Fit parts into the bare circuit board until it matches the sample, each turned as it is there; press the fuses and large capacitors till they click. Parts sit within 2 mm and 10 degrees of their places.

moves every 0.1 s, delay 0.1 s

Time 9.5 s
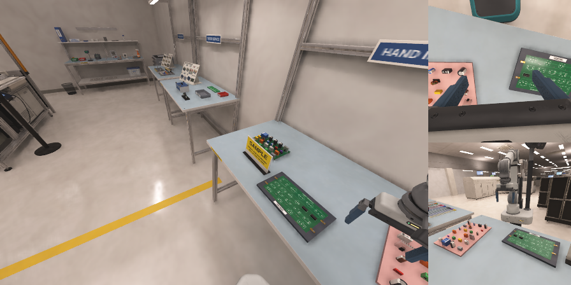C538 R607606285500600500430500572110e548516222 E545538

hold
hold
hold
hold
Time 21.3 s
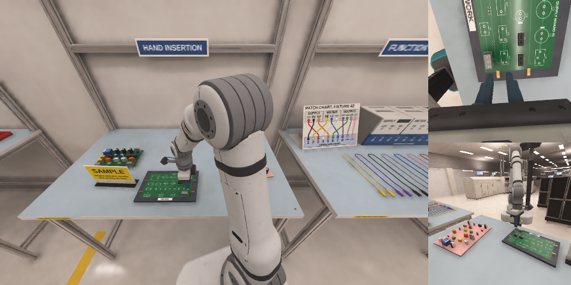C538 R471643357500600500500500600020e507522300 E483538

R536496542500496500500
R537499542500495499500
R537501542500495499500
R537501542501495499500
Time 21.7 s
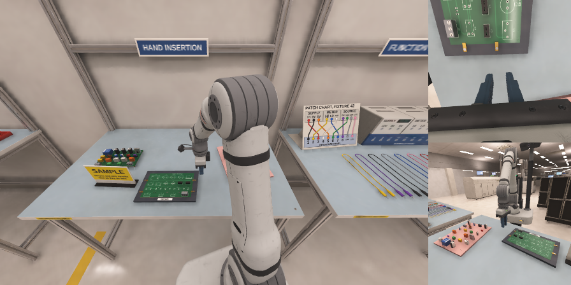C538 R487641375500600500494500600024e512524307 E483538

R537501543501495499500
R537500542501495500500
R536501542500494500500
R536501542500495499500
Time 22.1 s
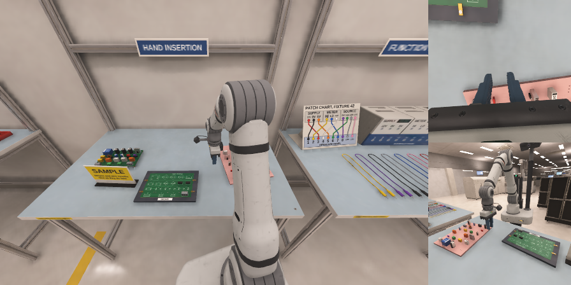C538 R503641393499600500486500599024e516528318 E483538

R535502540500496499500
R533503537501497500500
R527505531501498500500
R520507523
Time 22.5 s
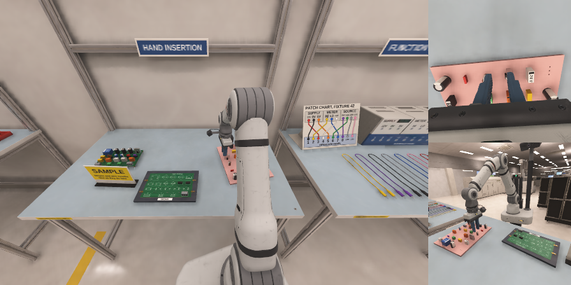C538 R518642411499600500480500598024e523536332 E483538

R511509513
R504509504
R500506500
R500502500
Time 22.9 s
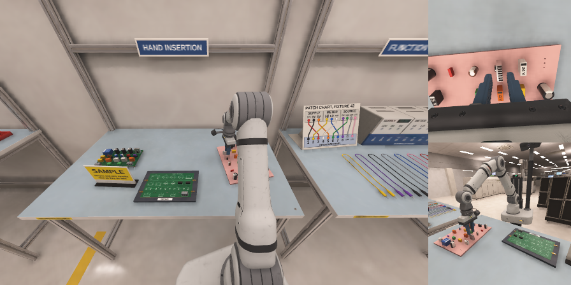C538 R521646415500600500480500598024e524539336 E483538

hold
hold
R500505499
R501510499
R501513500
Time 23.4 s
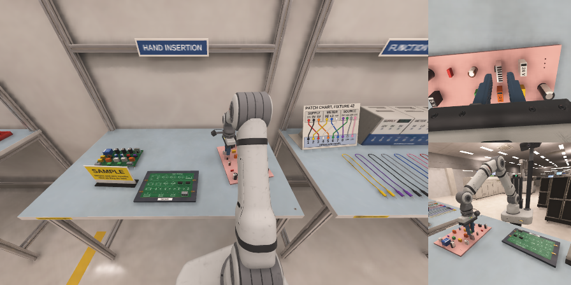C538 R521647415500600500480500598024e524540337 E483538

R500512500
R500509500
R500506499
hold
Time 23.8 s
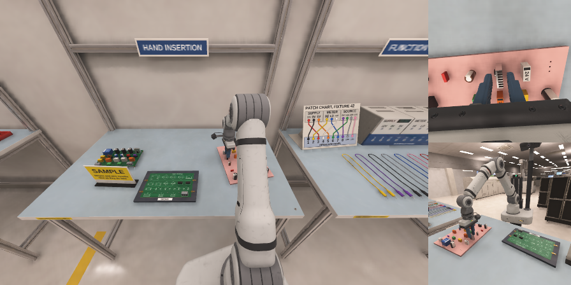C538 R521652415500600500480500598024e524541338 E483538

hold
hold
R500500500500500500475
hold
hold
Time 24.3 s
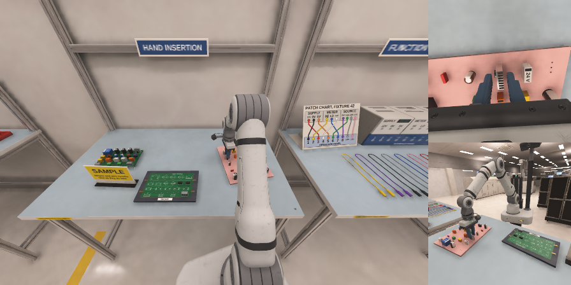C538 R521653415500600500480500598024e524542339 E483538

hold
hold
hold
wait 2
R500494500
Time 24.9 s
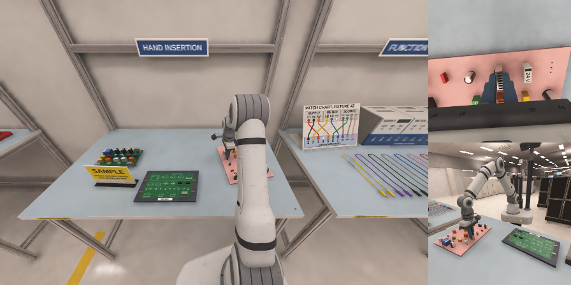C538 R521653415500600500480500598009e524542339 E483538

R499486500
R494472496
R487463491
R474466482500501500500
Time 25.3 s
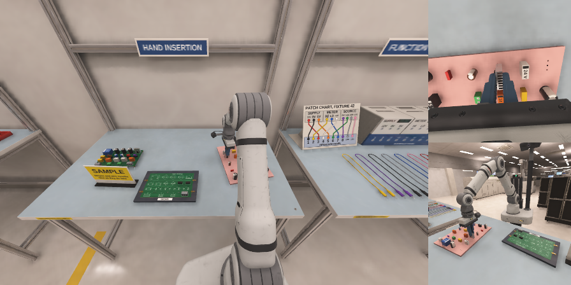C538 R520646414500600500480500598009e523539335 E483538

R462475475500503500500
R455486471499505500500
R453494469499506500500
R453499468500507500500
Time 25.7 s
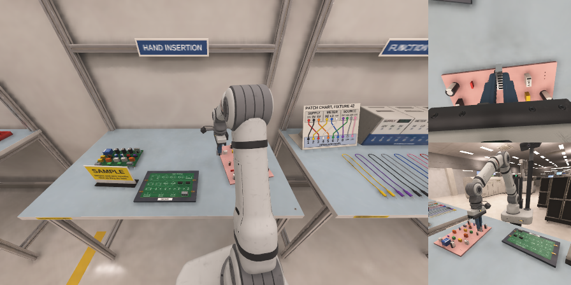C538 R506635404500600500484500599009e518532325 E483538

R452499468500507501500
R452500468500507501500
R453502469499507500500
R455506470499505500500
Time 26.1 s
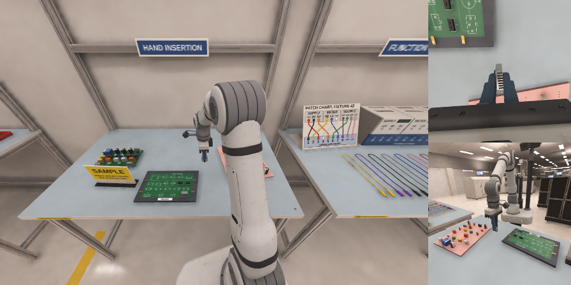C538 R485635391500600501495499600011e510528316 E483538

R459511473500503501500
R471519480500502501500
R484523488
R493521495
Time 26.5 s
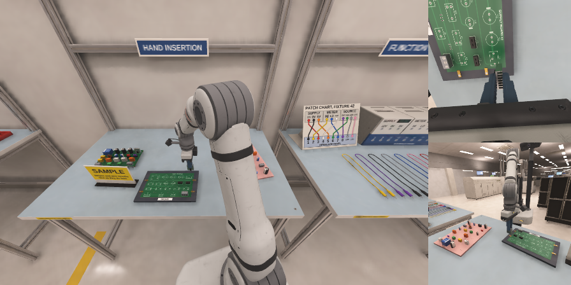C538 R468641379501600500501500600009e502528314 E483538

R498514499
hold
R501502500
hold
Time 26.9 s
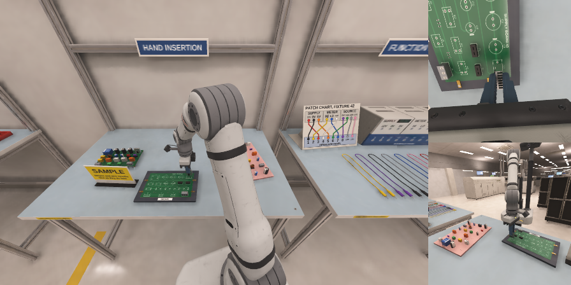C538 R466647378500600500501500600009e501530316 E483538

hold
R499502500
R499505500
R499507500
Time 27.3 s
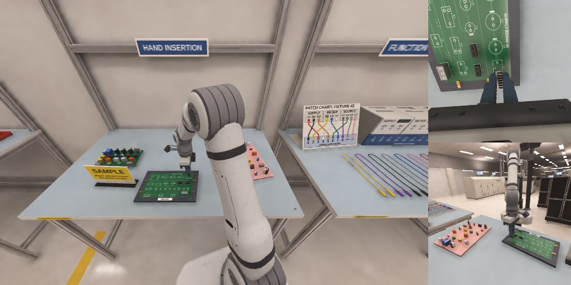C538 R466647378500600500501500600009e501530316 E483538

R499507500
R500507500
R500507500
R500504500
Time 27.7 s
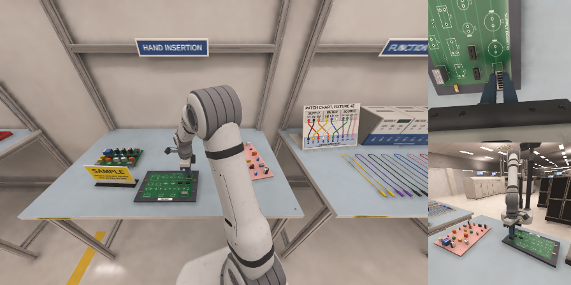C538 R466651378500600500501500600009e500531318 E483538

R500501500
hold
hold
R500501500500500500510
R500501500500500500508
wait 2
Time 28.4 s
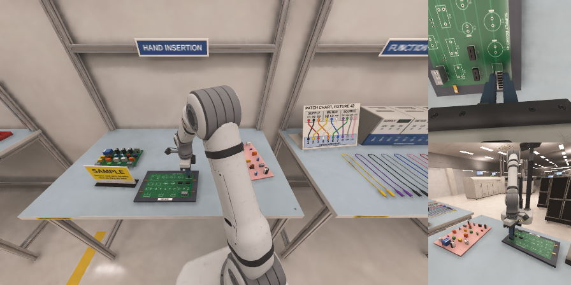C538 R466651378500600500501500600014e500531318 E483538

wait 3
R500500500
hold
hold
R502489501
R507478504
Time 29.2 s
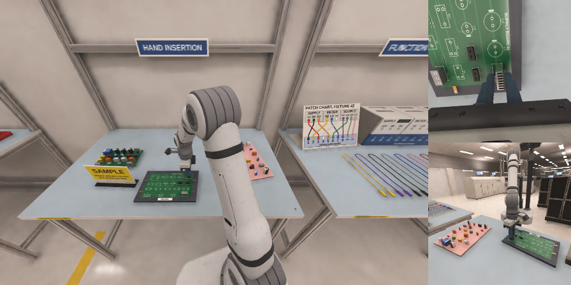C538 R466651378500600500501500600017e500531318 E483538

R523478513
R538486522500499500503
R546493527500498500500
R548497528500498500500
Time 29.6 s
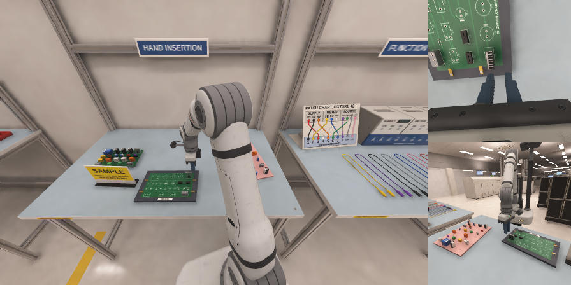C538 R475644384500600500500500600017e506529317 E483538

R548499528500497499500
R548500529500496499500
R548500528500496499500
R549500528500496499500
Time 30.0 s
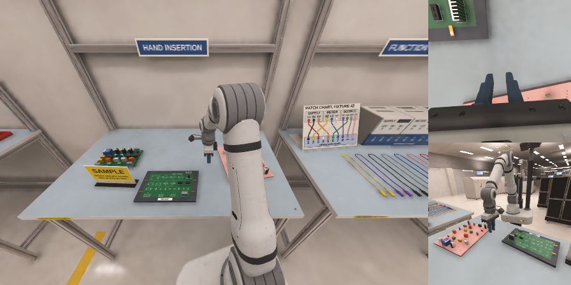C538 R496643396500600500495500600020e514531323 E483538

R548500528501496500500
R548501528501497500500
R548500528500497499500
R548500528500496499500
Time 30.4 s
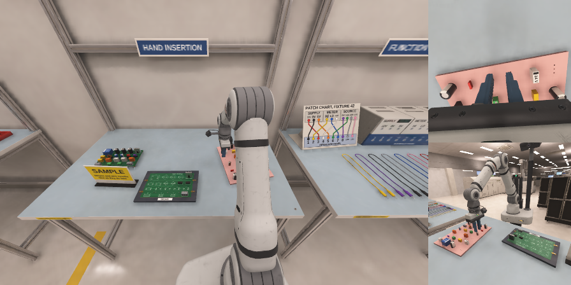C538 R517643408499600500490500599020e522535330 E483538

R548500528500496500500
R548500528501496500500
R548501528501496499500
R548501528500497499500
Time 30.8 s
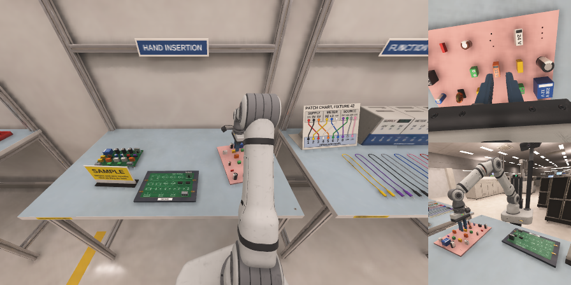C538 R538643420499600500484500599020e531542339 E483538

R546502527500498500500
R542504525
R534508520501499499500
R525511514
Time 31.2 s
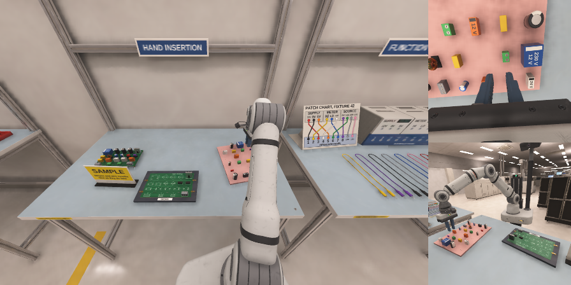C538 R557644432499600500481500598020e541552347 E483538

R514512508
R505510502500500500500
R500506500
hold
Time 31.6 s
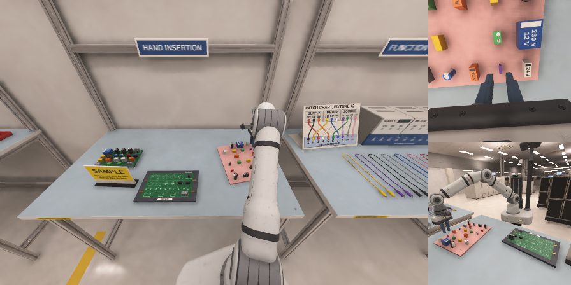C538 R565648436500600500480500598020e545558351 E483538

hold
hold
hold
hold
R499507501
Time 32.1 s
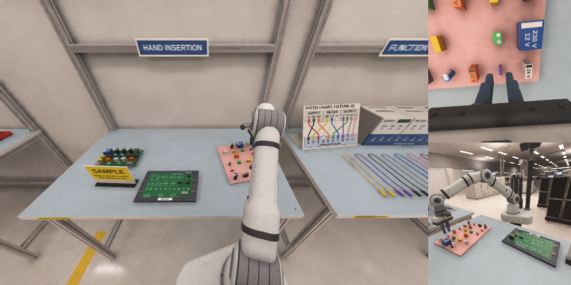C538 R565649436500600500480500598020e545558352 E483538

R499514501
R499517501
R500515500
R500511500
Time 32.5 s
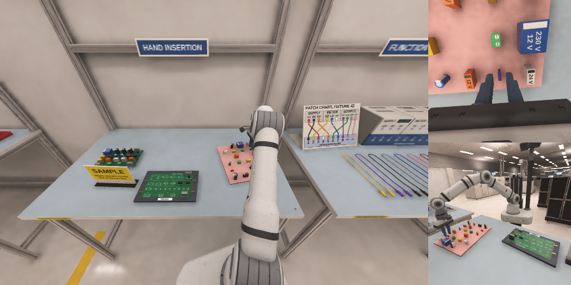C538 R564655436500600500480500598020e545561353 E483538

R500508500
R500504500
hold
hold
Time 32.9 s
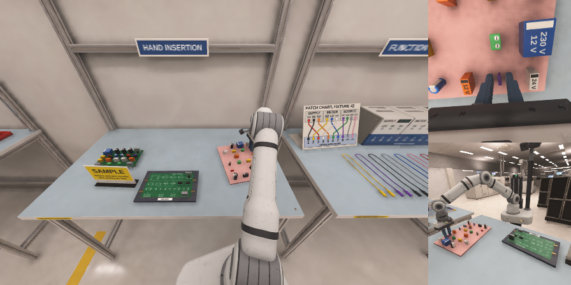C538 R564658436500600500480500598020e545562354 E483538

R500499500500500500479
hold
hold
hold
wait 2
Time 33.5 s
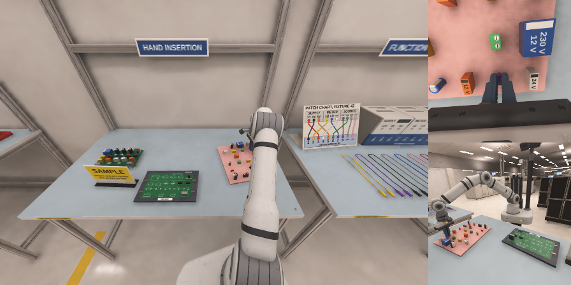C538 R564658436500600500480500598005e545562354 E483538

hold
hold
R500495500
R499488499
R496475497
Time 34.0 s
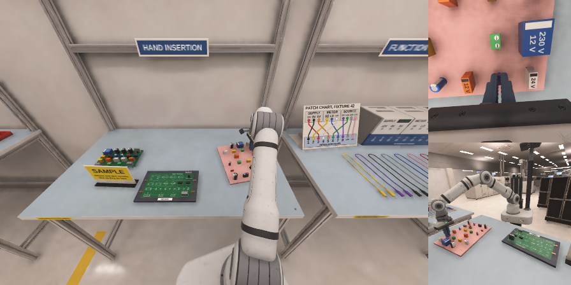C538 R564656436500600500480500598004e545562354 E483538

R490465493
R478465484
R467473476500501500500
R459484471
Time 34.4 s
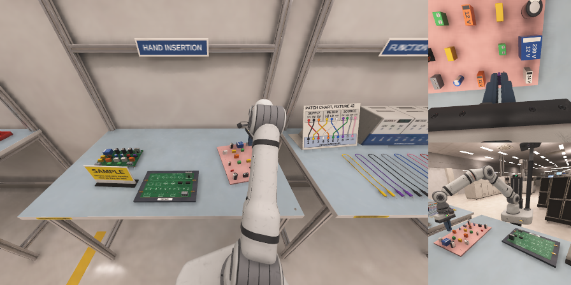C538 R557643431500600500480500598004e542553348 E483538

R457492469499502500500
R456497469499503500500
R456499469500503501500
R456499468500503501500
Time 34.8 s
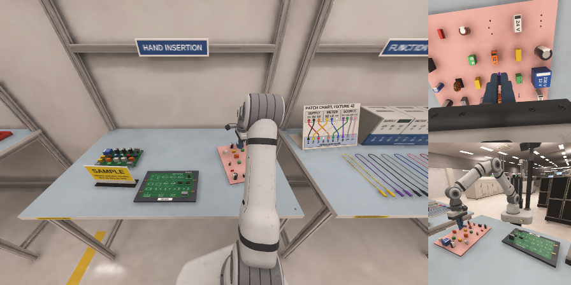C538 R536640417500600501484499599004e530538335 E483538

R456499468499504500500
R456499469499504500500
R456500469500504501500
R456500469500504501500
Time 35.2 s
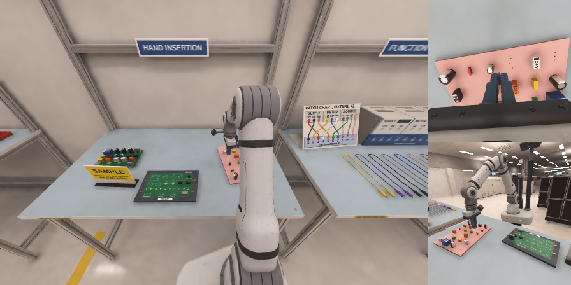C538 R517640403500600500490500599004e522532325 E483538

R456499469500503500500
R456499469499503500500
R456499469499504501500
R456500468500504501500
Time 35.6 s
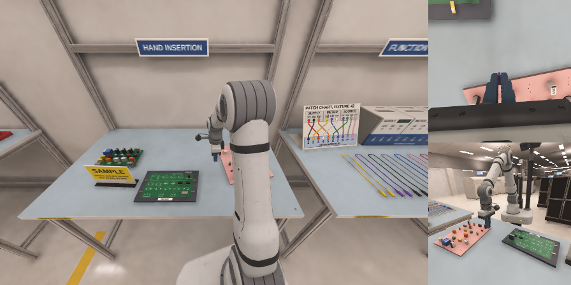C538 R500640391501600500495500600004e517528319 E483538

R455500468500503501500
R455500469500503501500
R457501469
R459504470499501500500
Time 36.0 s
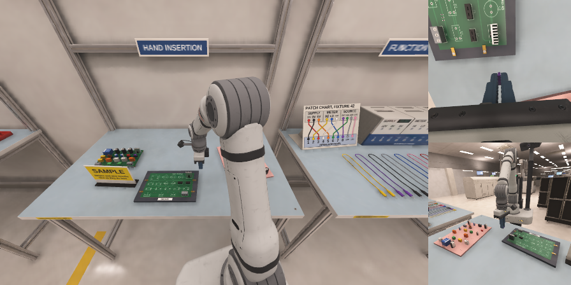C538 R481640377500600501500499600004e510525311 E483538

R462508473499501500500
R472515481
R484519489
R493517495500500501500
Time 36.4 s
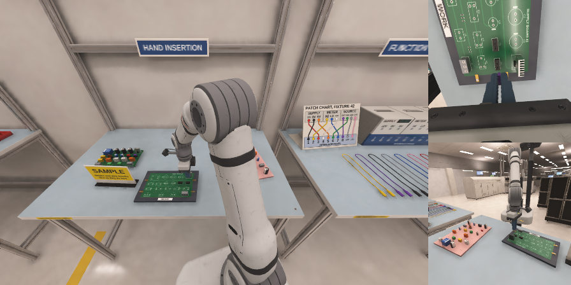C538 R467645368501600500500500600004e504525308 E483538

R498512498
R500506500
hold
hold
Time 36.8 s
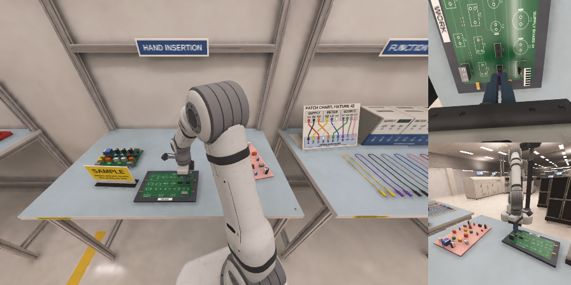C538 R466649367500600500501500600004e501527310 E483538

hold
R501503500
R501507500
R501508500
R500507500
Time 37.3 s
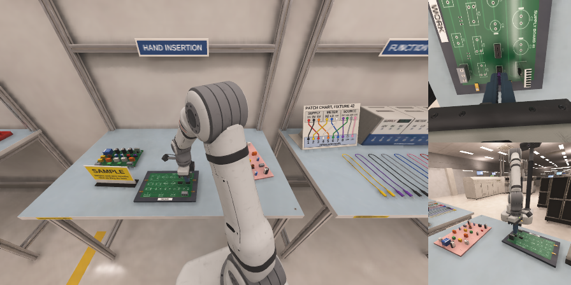C538 R466652367500600500501500600004e501528312 E483538

R500508500
R500508500
R500507500
hold
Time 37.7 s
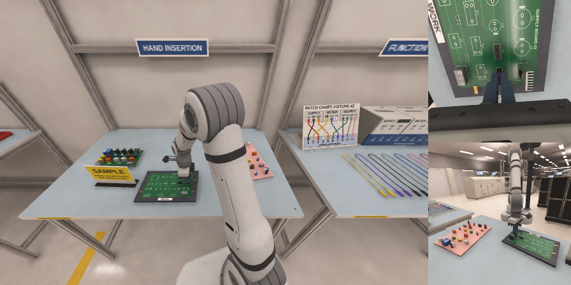C538 R466654367500600500501500600004e500528313 E483538

hold
R500507500
R500509500
R500510500
hold
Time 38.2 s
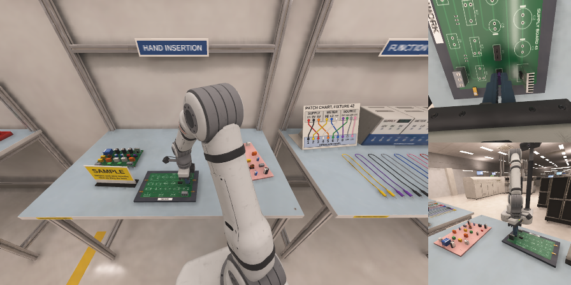C538 R466655367500600500501500600004e499529314 E483538

R500508500
R500507500
R500504500
R500500500
R500499500
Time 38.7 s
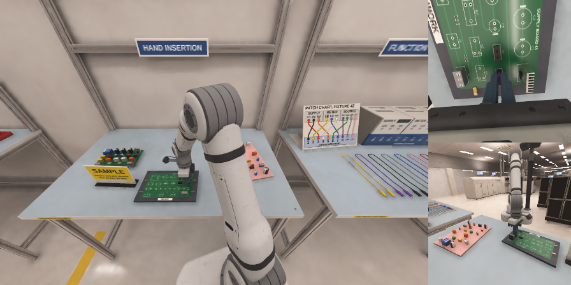C538 R466654367500600500501500600004e500529314 E483538

hold
hold
R500499500500500500510
R500499500500500500509
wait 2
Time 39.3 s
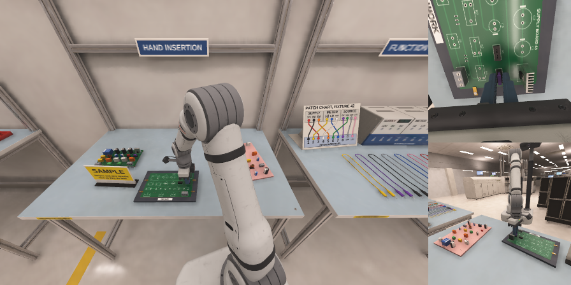C538 R466654367500600500501500600014e500529313 E483538

hold
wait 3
R502488501
R506476504500499500500
R520474513501494500500
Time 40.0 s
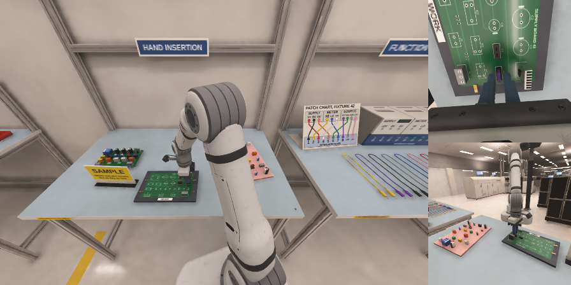C538 R467649368500600500500500600013e502527311 E483538

R533480523500486500513
R537488527500474500500
R533494525500463500500
R528498521500457499500
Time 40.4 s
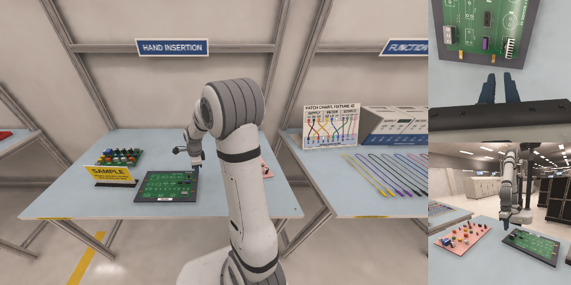C538 R480643376499600500472500596019e508526311 E483538

R526500518500456499500
R524500517500456499500
R524500516501456500500
R523500517501457500500
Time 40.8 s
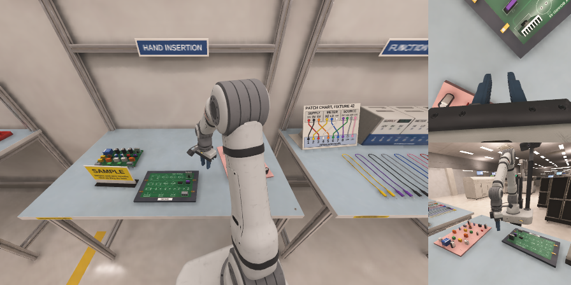C538 R492643385500600500414500552026e513527316 E483538

R524500517500457499500
R524500517500456499500
R523500517500456500500
R523500516500457500500
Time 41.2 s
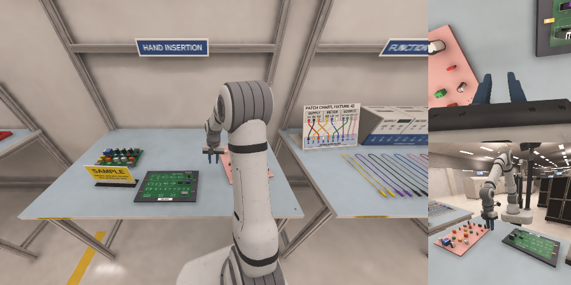C538 R501643392500600500400500497026e516529319 E483538

R524500517501457499500
R524500517501456499500
R524499517500456499500
R523500517500457500500
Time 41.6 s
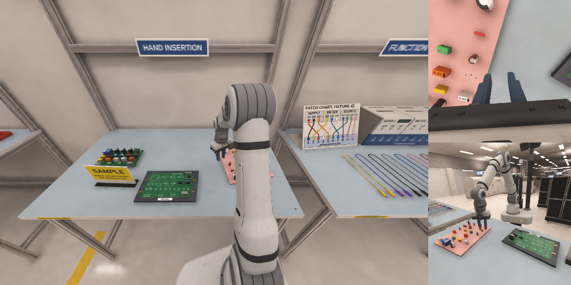C538 R513643400500600500428500431026e520532325 E483538

R523500517500457500500
R524500517501456500500
R526501518501457499500
R531502521500460499500
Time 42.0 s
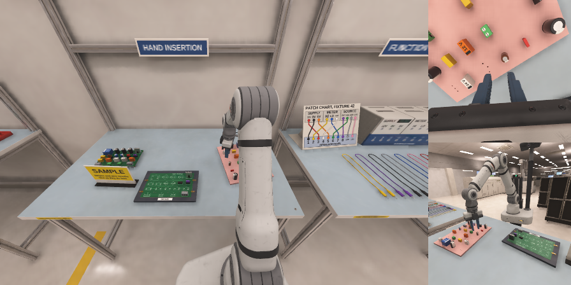C538 R523643408500600500484500401026e525535330 E483538

R534504524500465500500
R531507522500478500500
R524510518501491499500
R513511510501497499500
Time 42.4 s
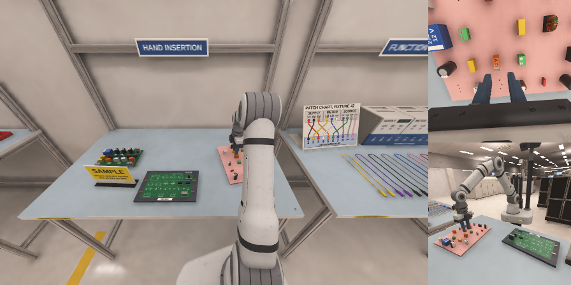C538 R535645416500600500519500402026e529539336 E483538

R505510503
R501506500
hold
hold
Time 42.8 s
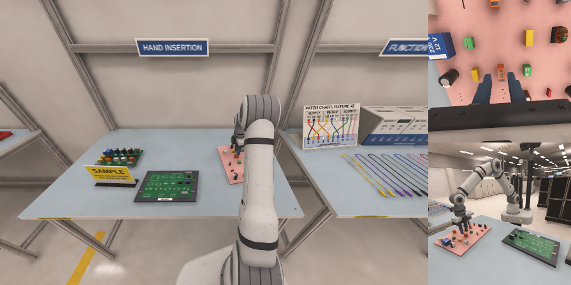C538 R537649418500600500520500402026e531542339 E483538

hold
R498506497
R498512496500499500500
R499515497
R500514499
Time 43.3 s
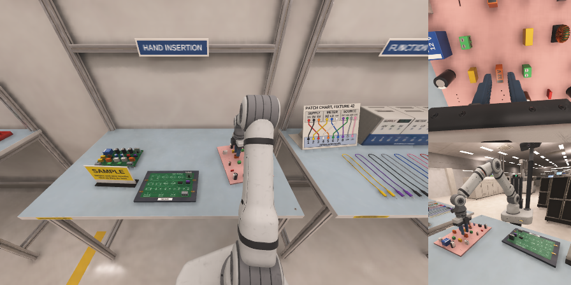C538 R537651417500600500521500402026e531543340 E483538

R500511500
R500507500
hold
hold
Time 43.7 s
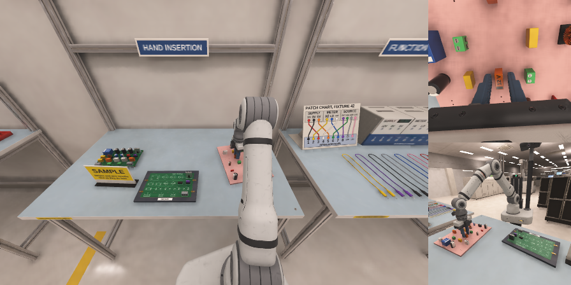C538 R537656417500600500521500402026e531545342 E483538

R500500500500500500473
hold
hold
hold
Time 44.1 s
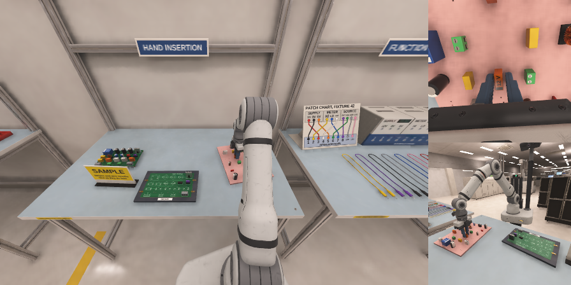C538 R537657417500600500521500402013e531545342 E483538

hold
hold
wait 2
R500494500
R499487499
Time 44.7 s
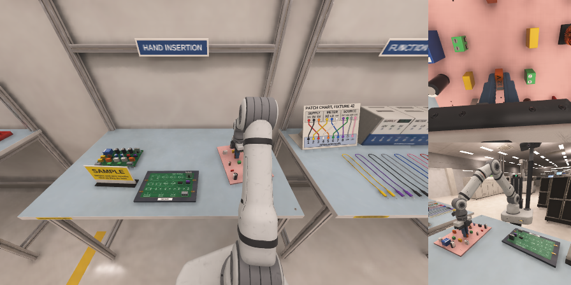C538 R537656417500600500521500402011e531544341 E483538

R496475496
R490465492
R479465483500506500500
R469473475500514501500
